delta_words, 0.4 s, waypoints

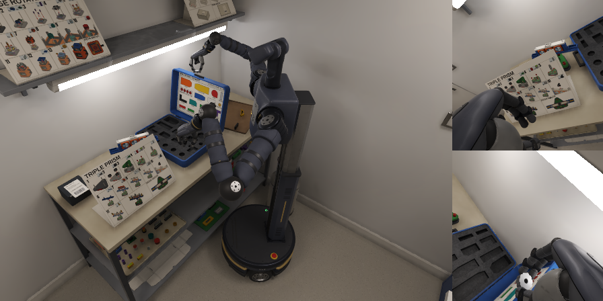R -161 744 1667, -3 100 -9, -98 -1 21, 17, tips 15 31 124, 24 62 125, 6 64 125, -10 43 56, -22 42 51. L -152 804 1011, 1 100 0, 95 -1 -32, 21, tips 15 -29 125, 24 -65 125, 7 -65 125, -10 -41 66, -21 -39 60. Base. Camera 1192, 1 64 77, 100 -2 0

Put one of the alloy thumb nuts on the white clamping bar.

R up 1 near 1 tipaway 0 close 15t501516495i498490497m500492497r500500500l500500500 L near 1 open 1t500500500i500500500m500500500l499500499 B500500637
